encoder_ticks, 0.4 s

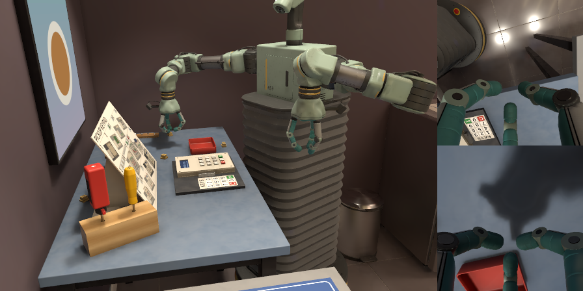R joints 83 64 -89 115 -128 105 -1, 422 -337 929, -1 0 -100, -95 -32 1, 18, tips 0 -18 133, 15 8 132, -14 9 132. L joints 82 78 -63 127 -129 133 81, 342 383 1049, 0 0 -100, 17 99 0, 25, tips 0 20 147, 18 -10 147, -18 -10 147. Torso joints 384. Base. Camera 1113 1091 1446, -51 -78 -35, -83 56 -4
2990,2781,1040,3360,592,3247,2037,18,0,-18,133,15,8,132,-14,9,132,2977,2935,1326,3492,576,3565,2968,25,0,20,147,18,-10,147,-18,-10,147,384,0,0,2048

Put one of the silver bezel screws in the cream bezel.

2973,2893,1019,3213,634,3168,1732,18,0,-18,133,14,9,133,-15,8,133,2977,2934,1325,3491,575,3566,2968,25,0,21,147,18,-10,147,-17,-10,147,384,0,0,2048
